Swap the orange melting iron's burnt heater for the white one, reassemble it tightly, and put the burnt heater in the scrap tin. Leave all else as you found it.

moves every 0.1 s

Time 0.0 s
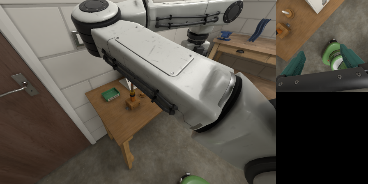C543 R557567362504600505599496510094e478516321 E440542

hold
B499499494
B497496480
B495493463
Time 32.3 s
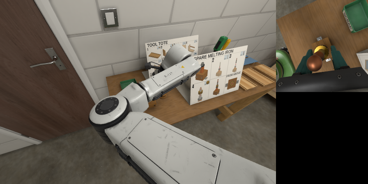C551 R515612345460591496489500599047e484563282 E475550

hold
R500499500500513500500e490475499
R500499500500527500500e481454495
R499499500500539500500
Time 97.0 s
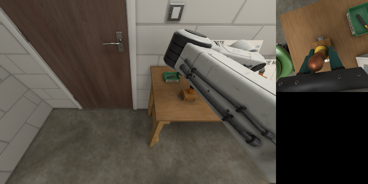C551 R583612359459591506513500599035e531539319 E475550

hold
hold
R500500500500513500500
R500500500500527500500
R500500500500541500500
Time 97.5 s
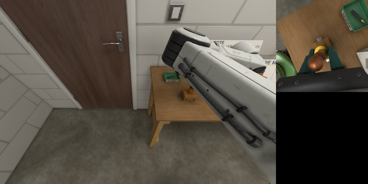C551 R583612359461591514532500595035e529538319 E475550

R500500500499552500500
R500500500499557500500
R500500500499557500500
R500500500499557500500
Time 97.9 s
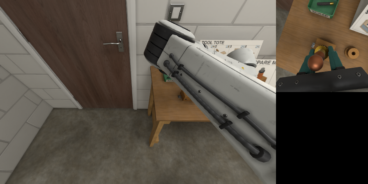C550 R583612359483591537591500541035e514533314 E475550

R500500500499557500500e465484480
R500500500500555500500
R500500499500553500500e477476483
R500500499500547501500
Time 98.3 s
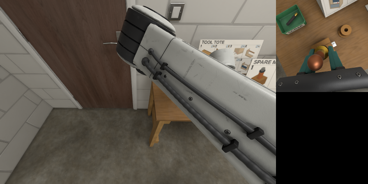C551 R583611359517591538592500460035e501525305 E475550

R500500499500540501500
R500500499499537501500e511464500
R500500499500534501500e520462504
R500500500500529500500e514477503
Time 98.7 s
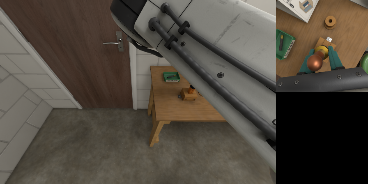C551 R583611359534591523555500417035e504511304 E475550

R500500500500527501500e504501503
R500500500500526501500
R500500500500528501500
R500500500500532500500
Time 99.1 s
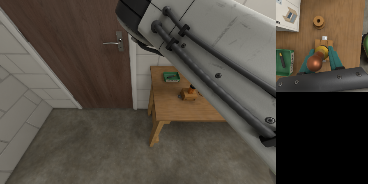C551 R583611359540591507517500402035e504514306 E475550

R500500500500535500500
R500500500501537500500
R500500500501544500500
R500500500501550500500
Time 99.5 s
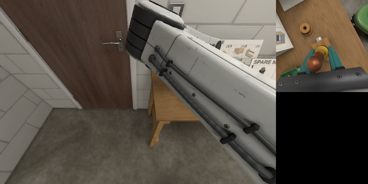C551 R583611358537591484460500408035e507526309 E475550

R500500500501554500500
R500500500501557500500
R500500500501558500500
R500500500501558500500
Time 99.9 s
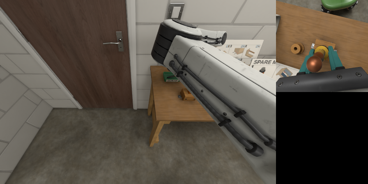C551 R583611358513591461405500468035e523534317 E475550

R500500500501558500500
R500500500500556500500e530498508
R500500500500546500500
R500500500500533500512
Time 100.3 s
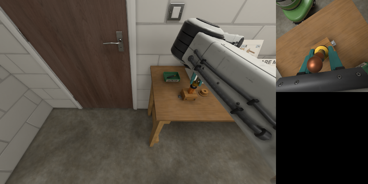C551 R583611358481591464411500545035e536534321 E475550

R500500500500519500500
hold
hold
hold
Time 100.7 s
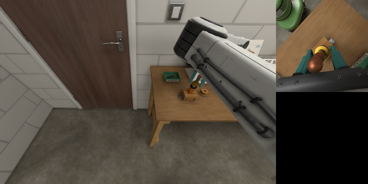C551 R583611358476591467420500559047e538533321 E475550

hold
hold
R500500500500488500500
R500500500501473500500
R499499500501458500500
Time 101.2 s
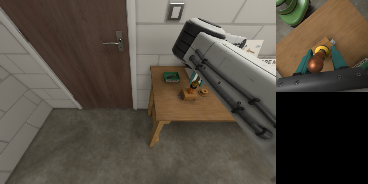C551 R583612358482591464410500543047e536534321 E475550

R500499500500448499500
R500500500500444499500
R500500500500443500500e462494488
R500499500500442500500
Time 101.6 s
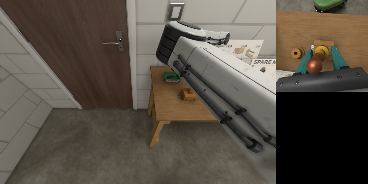C551 R584612358514592463407500464047e522533317 E475550

R499499500500442499500
R499499500500445499500
R500499500500448499500e470476482
R501500499500454499500
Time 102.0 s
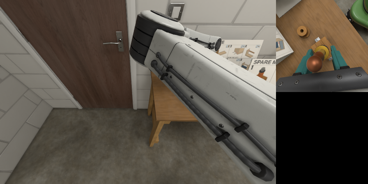C551 R583612359538592485464500407047e506526309 E475550

R500499499500460499500e492465490
R500499500500463500500
R500499500500466500500
R500500500500470500500e507474497
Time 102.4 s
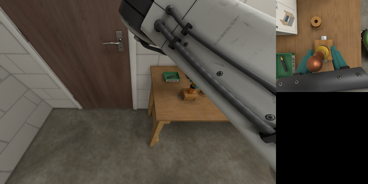C551 R583611359540592506514500401047e506511306 E475550

R500500499500472500500e499492497
R500500499500473499500
R500500500500471499500
R500500500500467500500
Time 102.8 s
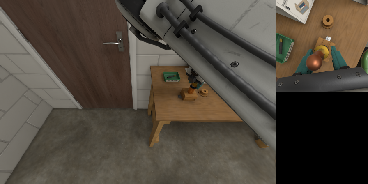C551 R583612358533591523557500418047e504510305 E475550

R500499501500464500500
R500499501501461500500
R500500501501454500500
R500500500500448500500e518524515
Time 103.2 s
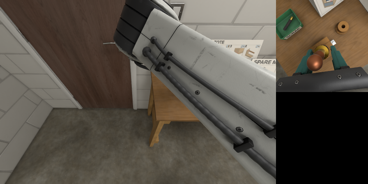C551 R583612359514591538594500465047e502524306 E475550

R501500500500444500500
R501500500500442500500e535516521
R500500500500442500500
R500499500500442501500
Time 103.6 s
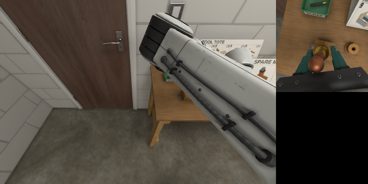C551 R583611359482591536588499547047e516531314 E475550

R500500499500442501500e538513515
R500500499499444500500
R501500499499455500500
R501500499500468501473
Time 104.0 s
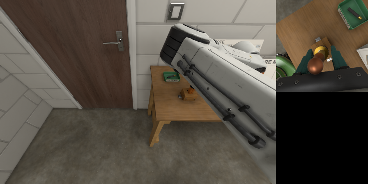C551 R583611359463592514535499594047e529536319 E475550

R501500499500483501500
R500499500500494500500
hold
hold
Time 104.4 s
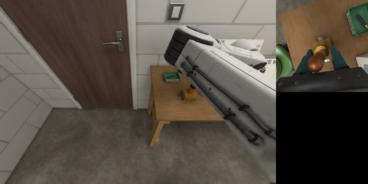C551 R583611359460591506513500599047e531537320 E475550

hold
hold
hold
hold
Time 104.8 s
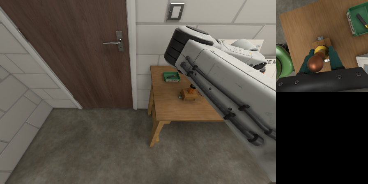C551 R583611359460591506513500599035e531537320 E475550

R500500500500513500500
R500500500500527500500
R499500500500541500500
R499500500500552500500
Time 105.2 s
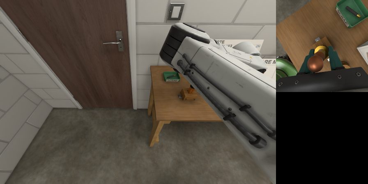C551 R583611359465591520548500588035e526535318 E475550

R499500500500557500500
R500500500500557500500e463485484
R500500500500557500500
R500500500500558500500e465482480
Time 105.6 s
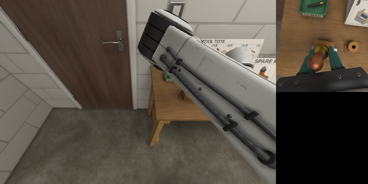C551 R583610359492591540598500521035e511528312 E475550

R500500500500556500500
R500500500500553501500
R500500500500548501500e489475489
R500500500500543500500
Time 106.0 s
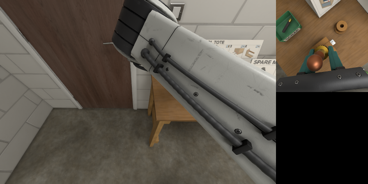C550 R583612359523591534583500445035e501520305 E475550

R500501499500540501500e515461501
R500500499500534501500
R500500500500528501500e516479504
R500500500501526501500e500506502
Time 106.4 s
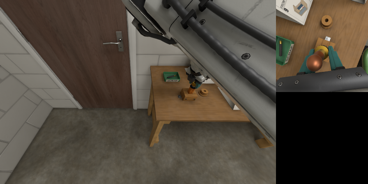C551 R583612359537591518545500411035e507507305 E475550

R500500500501526501500e488526500
R500500500500528501500
R500500500500532500500
R500500500501535500500
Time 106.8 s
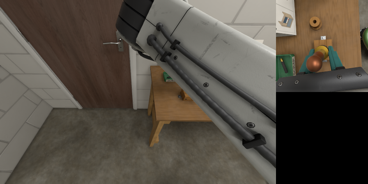C551 R583612358541591501503500400035e503518306 E475550

R500500500501538500500
R500500500501544500500
R500500500501550500500
R500500500501555500500
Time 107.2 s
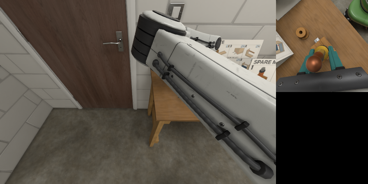C551 R583612358533591476442500419035e510529311 E475550

R500500500501557500500
R500500500501558500500
R500500500501558500500
R500500500501558500500
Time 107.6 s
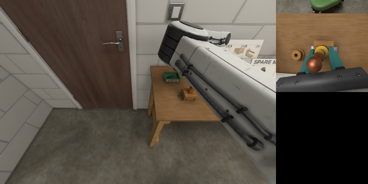C551 R583612358503591459400500491035e528535319 E475550

R500500500500556500500
R500500500500545500500e518497504
R500500500500531500512
R500500500500517500500
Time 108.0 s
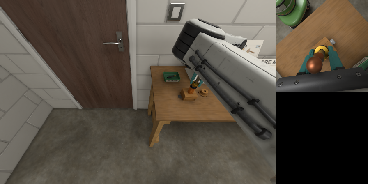C551 R583612358477591466416500555035e537534321 E475550

hold
R500500500
hold
hold
hold
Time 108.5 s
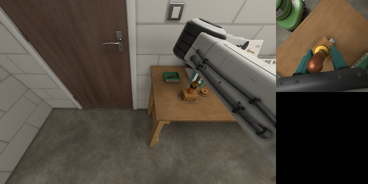C551 R583612358476591467419500559047e537534321 E475550

R500500500500501500500
hold
hold
R500499500
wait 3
R500499500
hold
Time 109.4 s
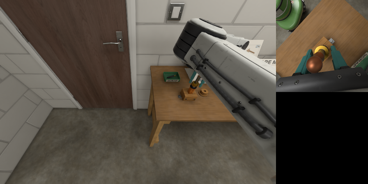C551 R583612359476591467420500560047e537534321 E475550

hold
hold
R500499500500487500500
R500500499500472500500
R499500499500458500500
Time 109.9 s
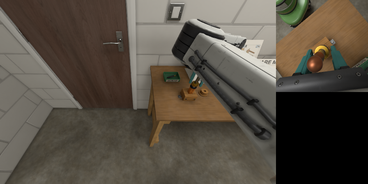C551 R583612358482591463410500543047e536534321 E475550

R500500500500448500500
R500499500500443499500
R500500500500443499500e460493488
R500499500500443500500
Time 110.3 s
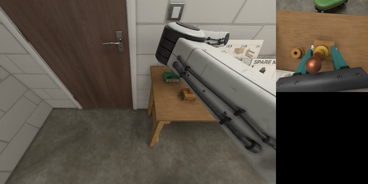C551 R583612358515591462407500464047e522534317 E475550

R500499500500443500500
R500500500500445499500
R500499500500448499500
R500499499500454499500e477474484
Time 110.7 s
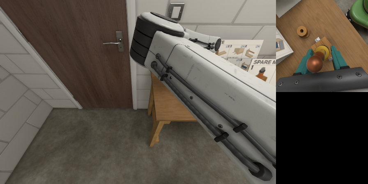C551 R583612359538591485463500407047e506528309 E475550

R500499499500460500500e492463490
R500500499500464500500
R500500500501467500500
R500500500500469500500e506473497
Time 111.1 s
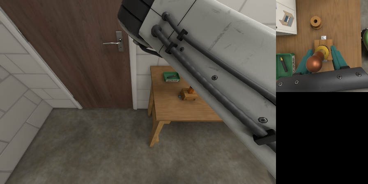C551 R583612359539592508518501402047e505512306 E475550

R501499499500471499500e498490496
R500499499500472499500e490506495
R500500499500471499500
R500500501500468500500
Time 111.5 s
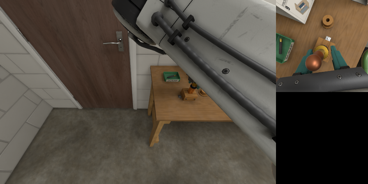C551 R583611358533591523557500418047e503512304 E475550

R500500501500464500500
R500499501501461500500
R500499500501455500500e507526509
R500500500500450500500
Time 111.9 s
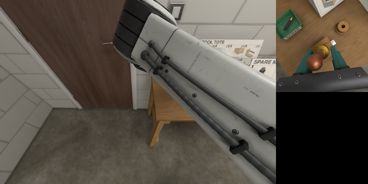C551 R583612358514591538593500464047e502524306 E475550

R501500500500446500500e527518519
R500501500500443500500
R500500500500442500500
R500500500500442500500e540514519
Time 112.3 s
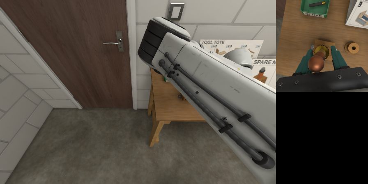C551 R583612359483591537589499545047e515533314 E475550

R500500499500441501500
R501500499499443501500
R501500499499454500500
R501499499500467500473
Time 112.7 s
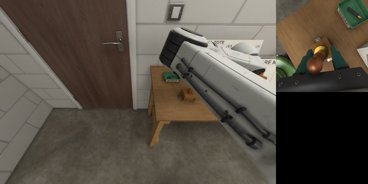C551 R583612359462591512530500595047e529538319 E475550

R500499499500481500500
hold
R500500500500499500500
hold
